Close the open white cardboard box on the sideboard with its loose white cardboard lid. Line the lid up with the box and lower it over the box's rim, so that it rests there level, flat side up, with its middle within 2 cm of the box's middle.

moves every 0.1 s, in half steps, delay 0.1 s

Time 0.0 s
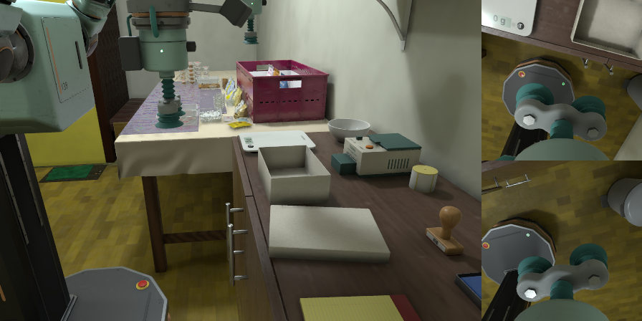C522 R481524353501600500510500400040e434428401 L508508459501600500510500401040e438443496

hold
R506504505
R515510510
R530524520500502500500
R547538531500504500500
R559548539500506500500
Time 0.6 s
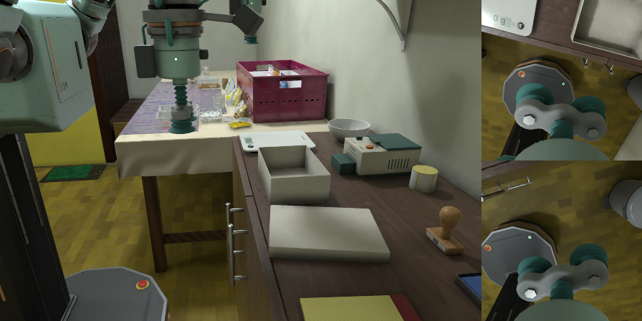C522 R489531359501600500508500400040e439431401 L508508459501600500510500400040e438443496

R564556542500506500500
R563560544500508500500
R563564544500510500500
R561566543500510500500
R560568540500510500500
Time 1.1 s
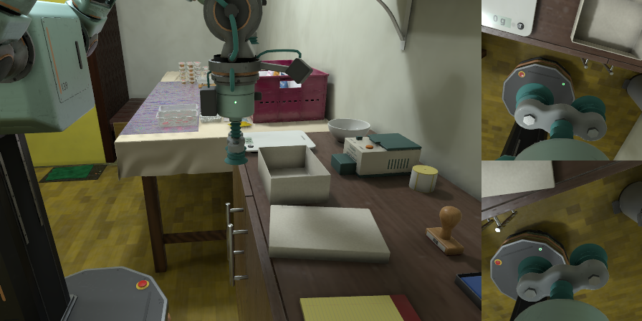C522 R504545369500600500500500400040e453442401 L508508459501600500510500400040e438443496

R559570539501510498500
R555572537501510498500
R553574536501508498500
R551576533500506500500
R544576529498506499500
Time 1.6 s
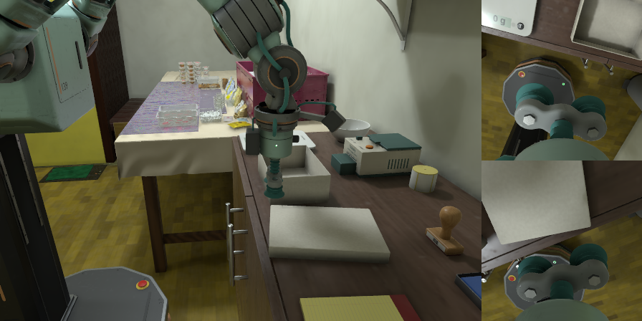C522 R520567379499600500492500400040e466458400 L508508459501600500510500400040e438443496

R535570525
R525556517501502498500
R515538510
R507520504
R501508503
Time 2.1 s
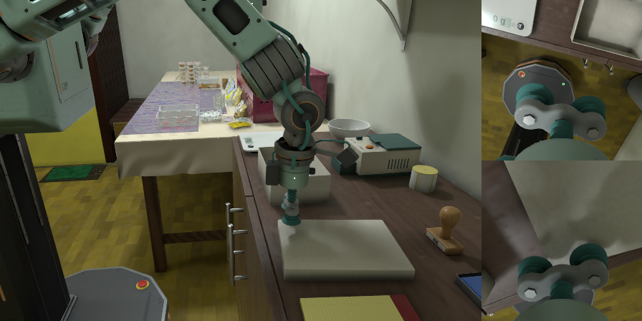C522 R525578383500600500490500400040e472469400 L508508459501600500510500400040e438443496

hold
hold
R502500496
R504500484500498500500
R508500471500494500500
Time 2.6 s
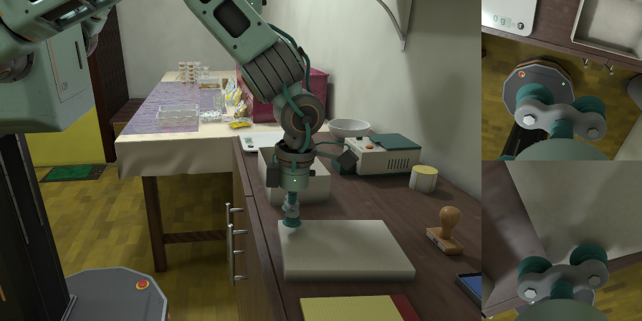C522 R525578382500600500491500400040e472469400 L508508459501600500510500400040e438443496

R511502456500490500500
R514502446500490500500
R513504453500492500500
R510504467
R505504482
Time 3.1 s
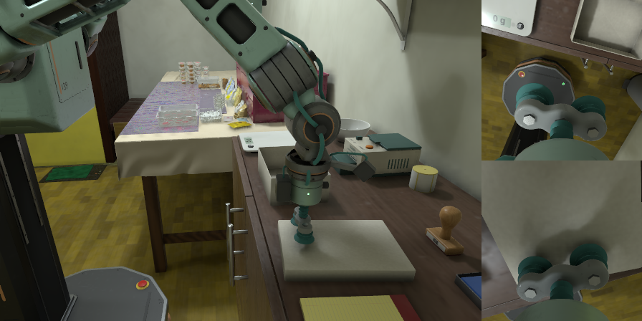C522 R528579370500600500498500400040e474473392 L508508459501600500510500400040e438443496

hold
hold
hold
R499500502500500500460
R500504500
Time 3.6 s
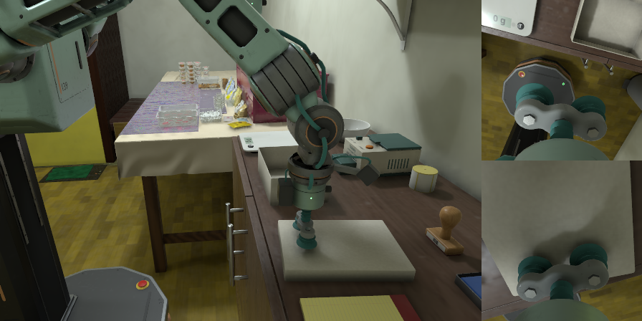C522 R528579370500600500498500400040e474473392 L508508459501600500510500400040e438443496

R500508500
R500510500
R500510500
R500510500
R500510500
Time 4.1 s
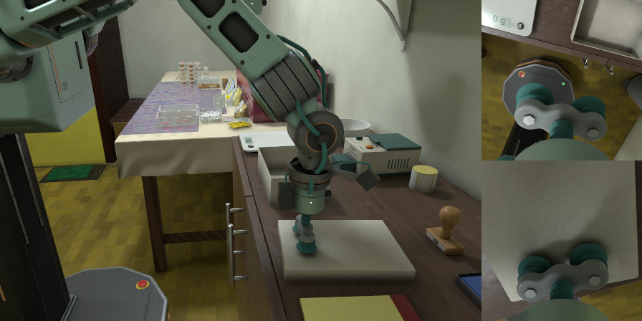C522 R528581370500600500498500400000e475475392 L508508459501600500510500400040e438443496

R500510500
R500510500
R500512500
R500498500
hold
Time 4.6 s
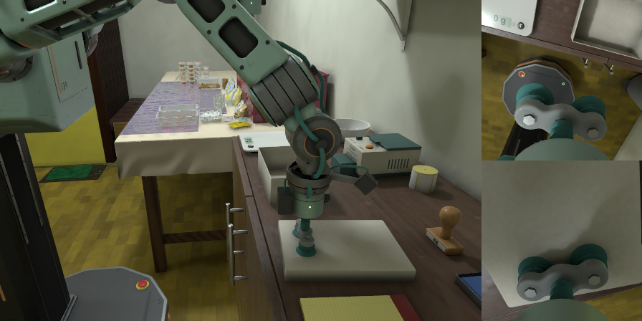C522 R528583370500600500498500400000e475476392 L507508459501600500510500400040e438443496

hold
R500500500500500500500
hold
hold
R500492500
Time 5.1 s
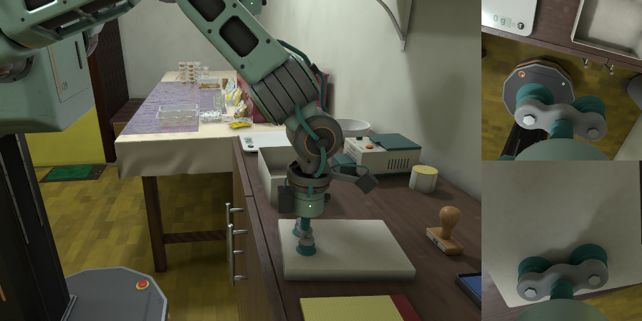C522 R528582370500600500498500400000e475476392 L508508459501600500510500400040e438443496

R498480499
R499462497500494500500
R499450497500486500500
R499442497500476500500
R498444499500468500500
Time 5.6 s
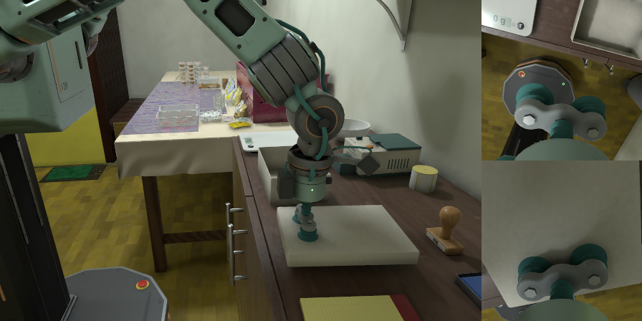C522 R528572369500600500507500400000e472469393 L508508459501600500510500400040e438443496

R498448508502464501500
R496454516502462501500
R496462525500462500500
R497468532500462500500
R499478538499462502500
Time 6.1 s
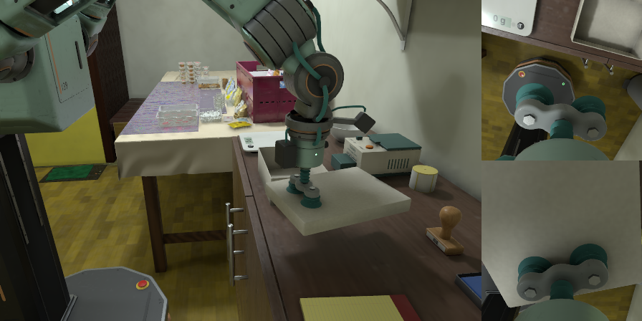C522 R527561374501600500541500409000e469462399 L508508459501600500510500400040e438443496

R500486540500462500500
R499492542502462501500
R500494543502462501500
R502498544500462500500
R503500547500462500500
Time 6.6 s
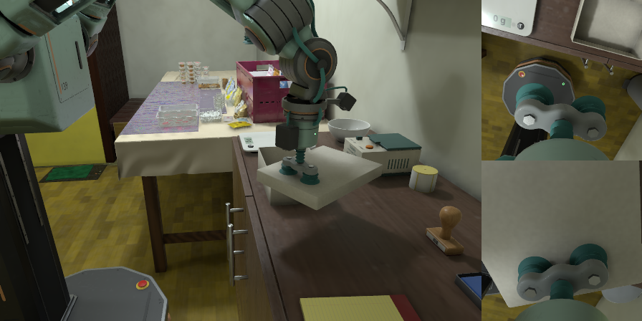C522 R527558387500600500572500431000e467461408 L508508459501600500510500400040e438443496

R502500548502462501500
R505500547502462501500
R505502547500462500500
R507502548501462498500
R508500551501462498500
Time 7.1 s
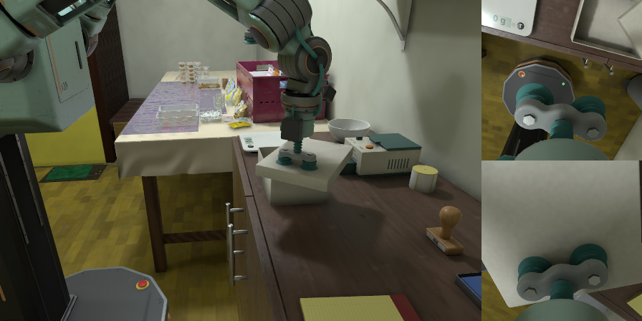C522 R529559400500600500592500460000e467463416 L508508459501600500510500400040e438443496

R507500553502462501500
R507502553502462501500
R508504554500462500500
R510506550500462500500
R509508548500462500500
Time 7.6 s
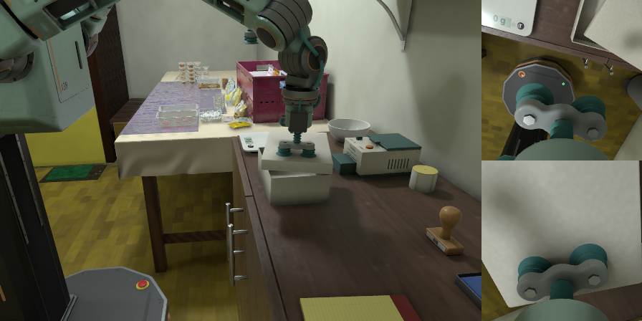C522 R531560414500600500600500494000e466467424 L508508459501600500510500400040e438443496

R509514534501468498500
R510520521503476499500
R507520508502486501500
R504514502
R500508500
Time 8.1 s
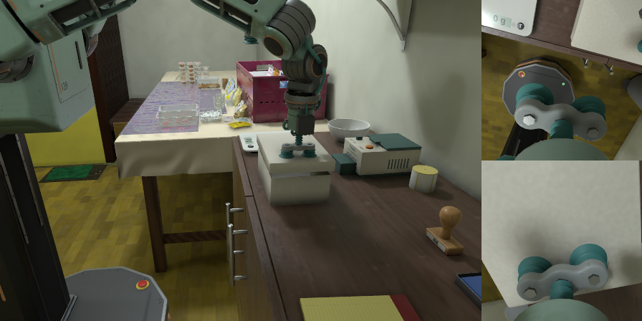C522 R533564418500600501600500510000e468472426 L508508459501600500510500400040e438443496

hold
hold
hold
hold
R500502500500498500500
R499504502
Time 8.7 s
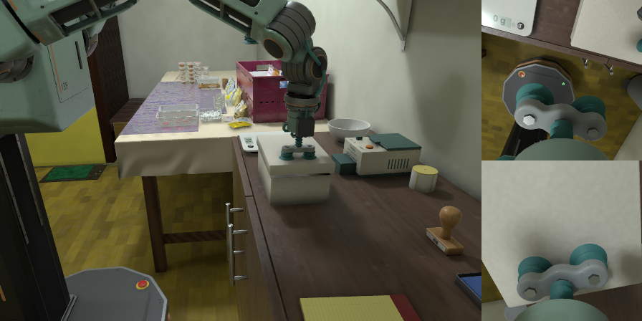C522 R532564418500600500599500510000e468472426 L508508459501600500510500400040e438443496

R498508504
R499510502
R500512500
R500512500
R500512500
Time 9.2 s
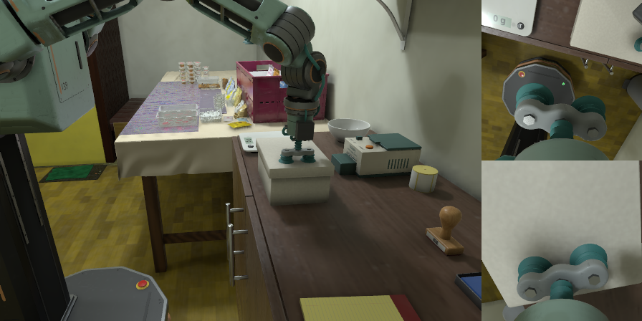C522 R532567418500600500599500510000e468473426 L508508459501600500510500400040e438443496

R500512500
R500512500
R500510500
R500510500
R500512500
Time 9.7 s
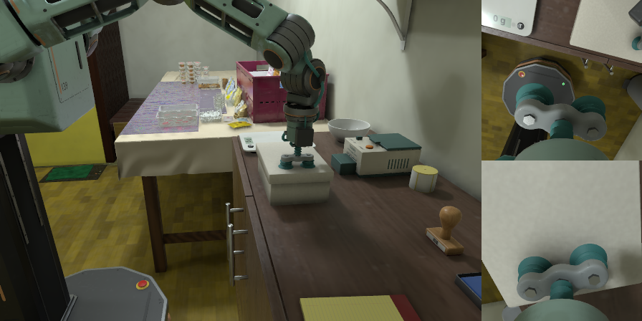C522 R532570418500600500599500510000e469475426 L508508459501600500510500400040e438443496

R500512500
R500512500
R500514500
R500500500500500500500
R500498500499500502500
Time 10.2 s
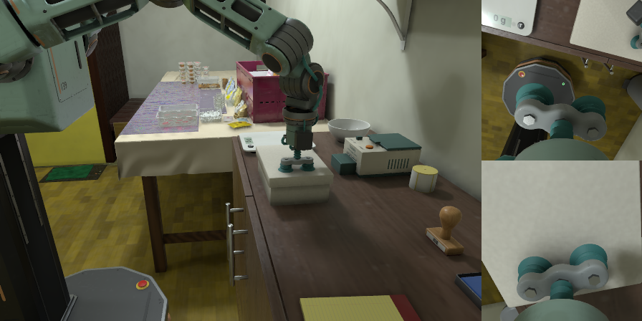C522 R532571418501600500599499510000e469476427 L507508459501600500510500400040e438443496

hold
hold
hold
hold
R500502500500500500530
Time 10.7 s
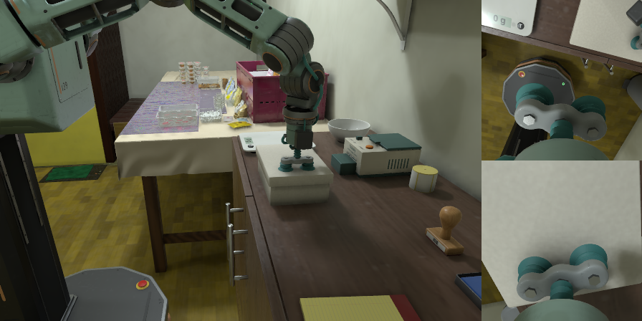C522 R532571418501600500599499510000e469476427 L508508459501600500510500400040e438443496

hold
hold
hold
hold
hold
hold
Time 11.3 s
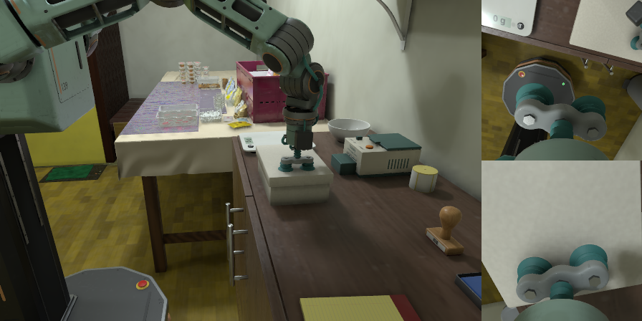C522 R532571418501600500599499510040e469476427 L508508459501600500510500400040e438443496

hold
R500498500
R500486500
R498472499
R492452498
R483434498e477448497
R469426495e464426491
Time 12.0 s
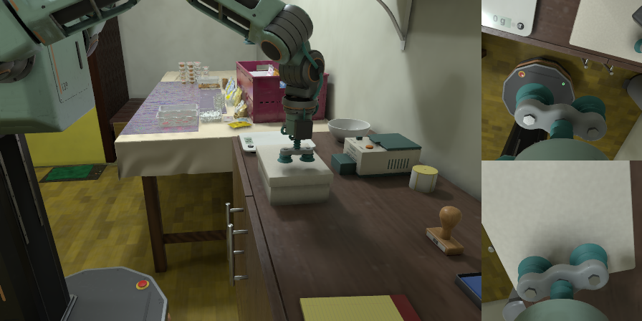C522 R531562418501600500599499510040e466469427 L508508459501600500510500400040e438443496

R453426491e455414486
R437434490e446412488
R427446489e442416486
R423460488e443426484
R425470488e447438484
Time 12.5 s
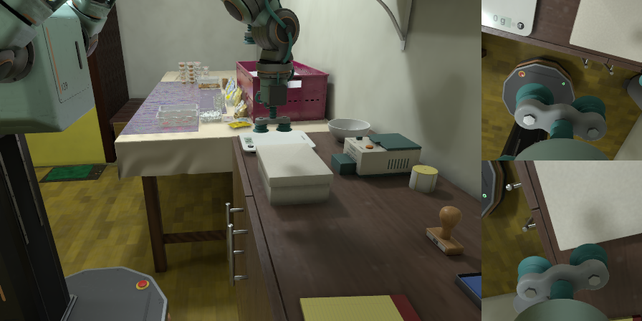C522 R514546415501600500599499511040e451447424 L508508459501600500510500400040e438443496

R442482490501500503500e460456482
R461490493e475472483
R481498497e488486489
Re497496496
hold
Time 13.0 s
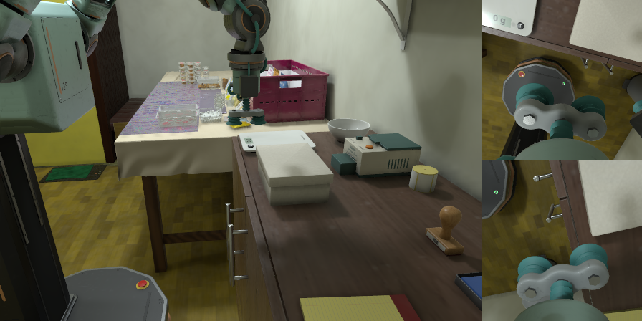C522 R505543414500600501599500511040e445440421 L508508459501600500510500400040e438443496

R500500500
hold
hold
hold
hold
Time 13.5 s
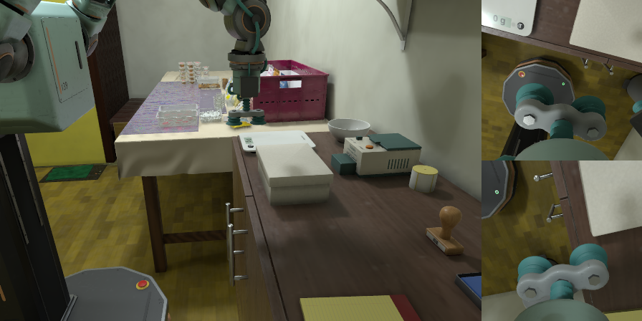C522 R505543414500600501599500511040e445440421 L508508459501600500510500400040e438443496

hold
hold
hold
hold
hold
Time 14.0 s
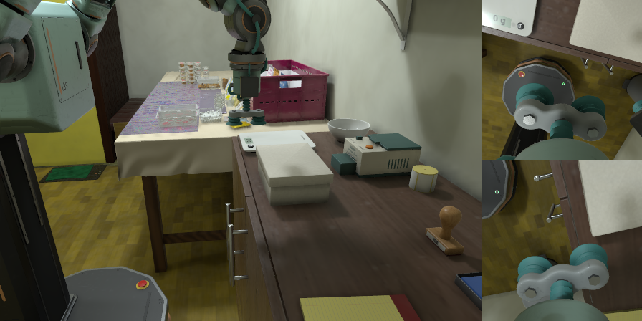C522 R505543414500600501599500511040e445440421 L508508459501600500510500400040e438443496

done
